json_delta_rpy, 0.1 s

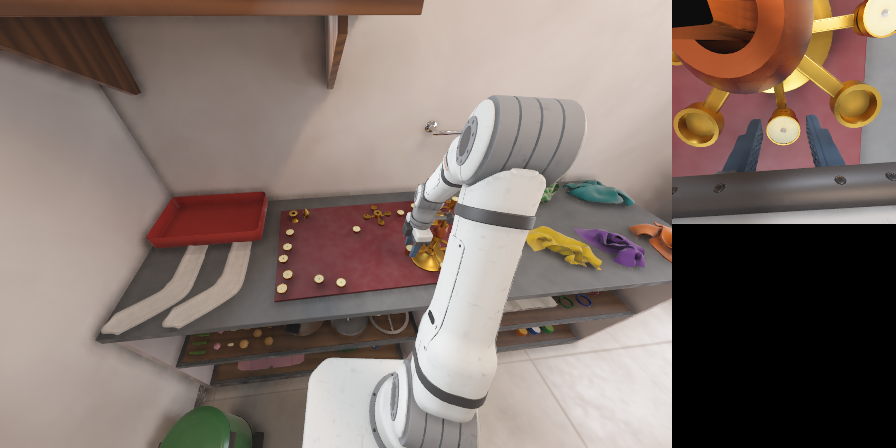R 511 -96 81, 0 0 -100, -100 -10 0, 43. Base. Camera 6 152 691, 71 2 -70, 3 -100 0

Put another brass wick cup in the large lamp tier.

{"arm": {"position": {"x": 1.5, "y": 9.5, "z": 7.5}, "rotation": {"roll": -0.5, "pitch": 0.1, "yaw": 0.5}}}
